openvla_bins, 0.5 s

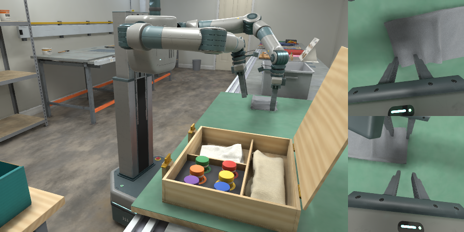R 375 -115 1386, 22 94 26, -34 33 -88, 35. L 528 -50 1398, 0 93 36, 34 -34 88, 48. Base. Camera 447, 1 -94 -35

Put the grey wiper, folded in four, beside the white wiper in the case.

128 128 128 128 128 128 70 130 126 132 129 128 129 65 128 128 128
